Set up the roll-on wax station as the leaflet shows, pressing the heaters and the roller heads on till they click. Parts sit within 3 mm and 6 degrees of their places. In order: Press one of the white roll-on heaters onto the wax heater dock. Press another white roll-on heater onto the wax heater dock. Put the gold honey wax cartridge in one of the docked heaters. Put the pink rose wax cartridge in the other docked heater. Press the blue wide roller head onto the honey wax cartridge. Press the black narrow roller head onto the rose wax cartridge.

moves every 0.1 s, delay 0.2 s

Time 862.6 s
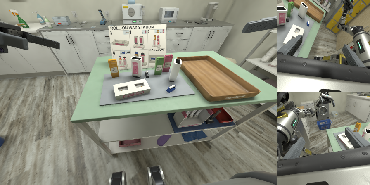C546 R563515298401517501499487599110e616569263 L443522312594533510522466409110e382555255

hold
B500500506
B500500521
B500500538
B500500551
R499500501 L499500499 B500500555
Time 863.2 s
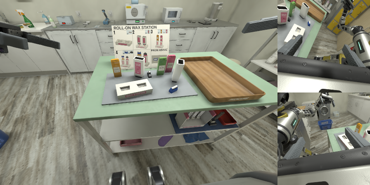C546 R563515298401517501499487599110e617569261 L443522312594533510522466409110e383555257

L499500499 B500500549
R500500500 B500500535
B500500517
R501500499 L502500501
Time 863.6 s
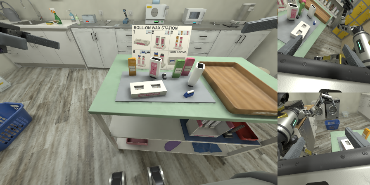C546 R563515298401517501498487599110e617569261 L443522311594533510522466409110e383555257

hold
hold
R500500500
hold
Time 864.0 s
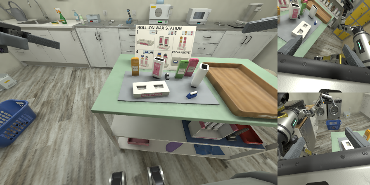C546 R563515298401517501498487599110e616569263 L443522312594533510522466409110e382555255

hold
R504506509499501497500
R507514519497503494497
R511520528496505491500
R514525533495506488497
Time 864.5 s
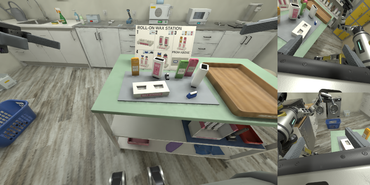C546 R564517301402520502499489599110e617569263 L443522312594533510522466409110e383555255

R515525534494507486500
R515524534494508486500
R515526535495509486500
R516528538495509486495
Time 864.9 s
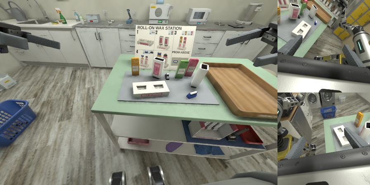C546 R569527315408537508507496600105e620562263 L443522312594533510522466409110e382555255

R517528540494510486500
R518528540495510486500
R518528539495510486500
R518527539496511486496
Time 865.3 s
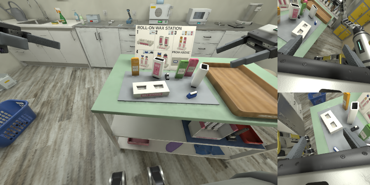C546 R576538329417554514518501598100e623553264 L443522312594533510522466409110e382555255

R516525536496511486500
R515523533496510487500
R515523534497510488500
R515523534498510489500
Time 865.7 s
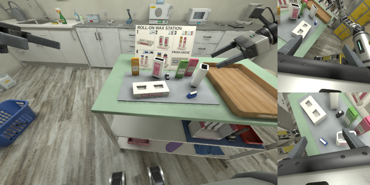C546 R584551347435573522535503594096e621549272 L443522312594533510522466409110e382555255

R512518528498508491500
R508512520499505494497
R503506511500503497500
R501502504
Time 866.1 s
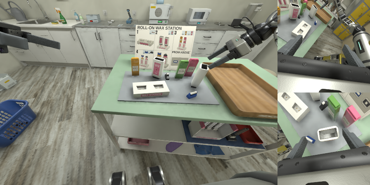C546 R590559359449582525546501589096e616548281 L443522312594533510522466409110e382555255

hold
hold
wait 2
R497508501
R494517502
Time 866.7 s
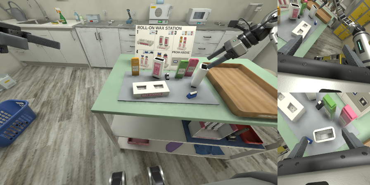C546 R591561361451583527548500588093e615548283 L443522312594533510522466409110e383555255

R493523502
R494523503501499500500
R495520503
R496516502
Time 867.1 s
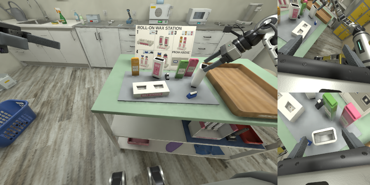C546 R589565362451583527548500588093e615551281 L443522312594533510522466409110e383555255

R498510501
R500503500
hold
R500500500500500500487
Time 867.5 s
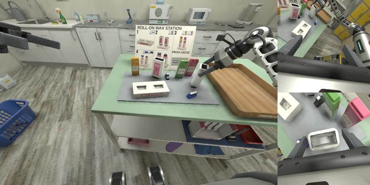C546 R587574363451583527547499588093e614553280 L443522312594533510522466409110e382555255

hold
R500501500
hold
hold
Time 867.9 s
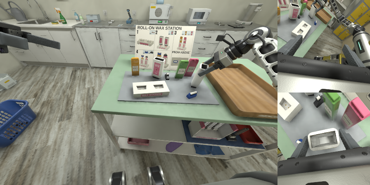C546 R587574363451583527547499588080e615553280 L443522312594533510522466409110e383555255

R500500500500500500477
hold
hold
hold
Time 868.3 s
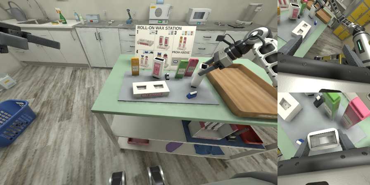C546 R587574363451583527547499588067e615553280 L443522312594533510522466409110e383555255

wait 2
R500489500500502500500
R499479500500505500500
R494476500500510500500e501497500
R485481498500514500500
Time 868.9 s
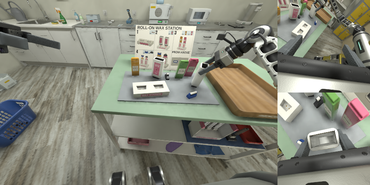C546 R587571363451583528549500587068e615553280 L443522312594533510522466409110e382555255

R471487496500516500500
R459491494500517501500
R454494492500517501500
R454495492500518500500
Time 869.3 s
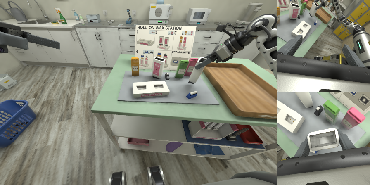C546 R578564362459583537566499575068e615552279 L443522312594533510522466409110e382555255

R455495493500519500500
R456495493500519501500
R456495492500519501500
R456495491500519501500e470507527
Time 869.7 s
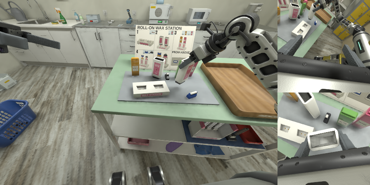C546 R558562358471583548584499554068e612555283 L443522312594533510522466409110e383554255

R454496492500518500500
R455498492500517500500e464499529
R465502493500517500500e473492522
R478506495500516501500e482491514
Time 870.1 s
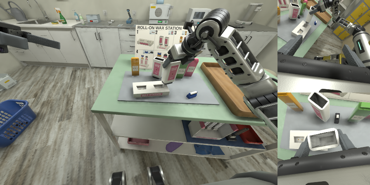C546 R539560355484583554596499529068e600557294 L443522312594533510522466409110e382554255

R490505498500510501500e491495507
R497502499
hold
hold
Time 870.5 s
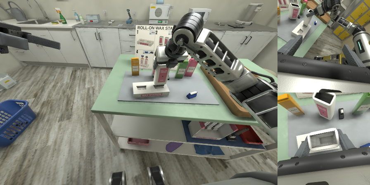C546 R530562353494582556599499511068e591554300 L443523312594533510522466409110e383555255

R500504500
R500509500499500500500e504498498
R500511500e506496498
R500510500e505497498
R500510499e504501497
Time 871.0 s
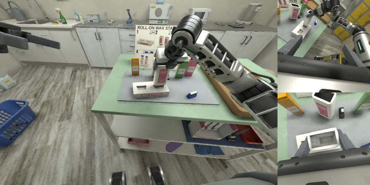C546 R530564353494583556599500511068e592555300 L443523312594533510522466409110e383555255

R500511499
R500512499498500499500
R500512499497500499500
R500515499496500499500
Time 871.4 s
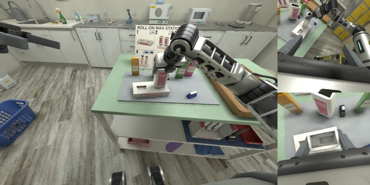C546 R530569353494583556599500511068e594555299 L443522312594533510522466409110e382555255

R501518499495500499500
R501519499
R501517499
R500511499497500499500
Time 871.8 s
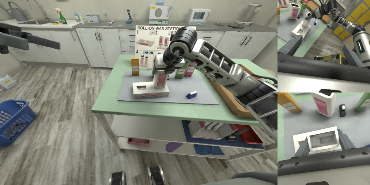C546 R530570354494583556599500511068e594555299 L443523312594533510522466409110e383555256

R500505499498500499500
R500501500499500500500
R500498500500500500500
R500497500
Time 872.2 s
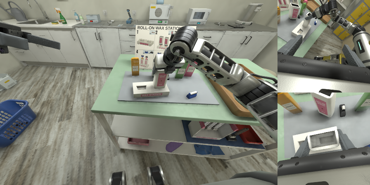C546 R530569353494583556599500511068e594555299 L443523312594533510522466409110e382555255

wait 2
R500498500500500500514
R500498499
R500490497
R501482496
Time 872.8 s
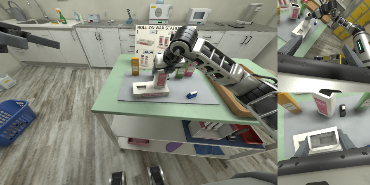C546 R530569353494583556599500511082e594555299 L443522312594533510522466409110e382555255

R501480496499504500500e497484507
R501484498499509500504e495479509
R501489506500513500500e492479510
R502494515500516500500e490482510
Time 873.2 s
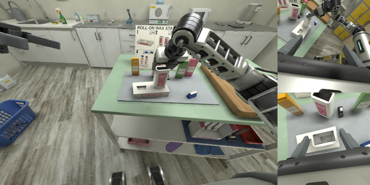C546 R531562352496583556600500506086e593551301 L443523312594533510522466409110e382555255

R502497526500517500500e486480511
R501499534500516500505e482478512
R501500536500516500500e480484511
R501501533500516500500
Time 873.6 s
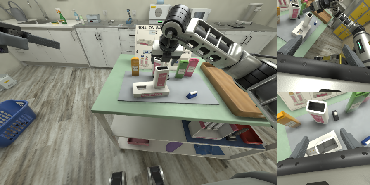C546 R531559360510583555598500483091e589542305 L443523312594533510522466409110e382555255

R500502531501517500500
R500502530501517500503e474486509
R500501526501514500500e477485507
R501500521501511500500
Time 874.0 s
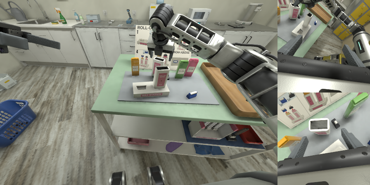C546 R531560374523583551591500459094e579537310 L443522312594533510522466409110e382555255

R500501512500507500500
hold
hold
hold
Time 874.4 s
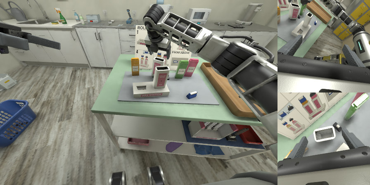C546 R532560382530583547584500446094e570533312 L443523312594533510522466409110e383555255

R502509503
R504518506501499500500
R506524507
R505524506
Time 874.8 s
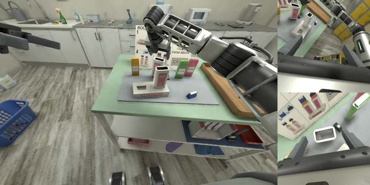C546 R532562383530583547584500446094e570533312 L443523312594533510522466409110e383555255

R503521505
R502518504500500500486
R501511502
hold
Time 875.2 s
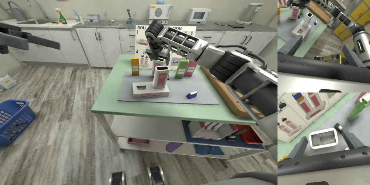C546 R534572385530582548585500447094e571538312 L443523312594533510522466409110e382555255

hold
R499500500500500501477
hold
R500500500
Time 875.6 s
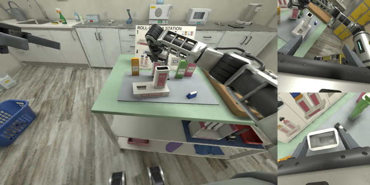C546 R534574385530582548585500447068e571539311 L443523312594533510522466409110e382555255

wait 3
R499492500500499500500
R498484500500498500500
R492482497500494500500
R484487492500490500500
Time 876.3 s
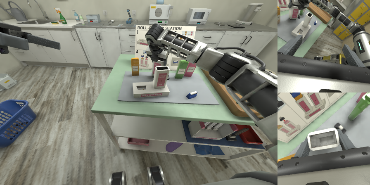C546 R534574385530583548585501447068e571539311 L443523312594533510522466409110e382555255

R473488486500489500500
R464487480500488500500
R460485474500486500500
R463485468500484500500
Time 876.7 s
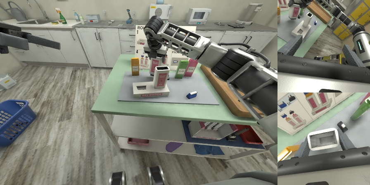C546 R527567382523583551591501458068e571536312 L443523312594533510522466409110e382555255

R471486462500483500500
R478487458500483500500
R484491457500483500500
R488497460500484499500
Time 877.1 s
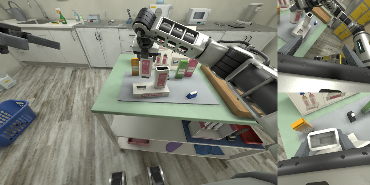C546 R512561368511582556598500480068e570535312 L443523312594533510522466409110e383555255

R492507471499486499500
R495514484499488500500
R498512494499493500500
hold
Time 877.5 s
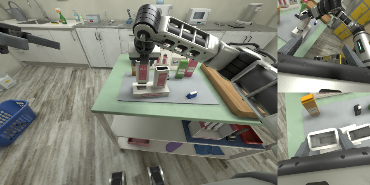C546 R506559352498582557600500504068e575536311 L443523312594533510522466409110e383555255

hold
hold
R501504500500499500500
R501508500501499501500
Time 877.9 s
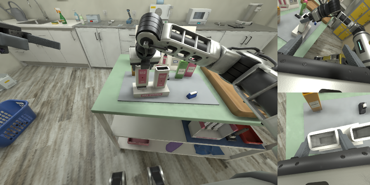C546 R505562350495583556599500510068e577538310 L443523312594533510522466409110e383555255

R500511500
R500510500500500500500
R500510500
R500511500
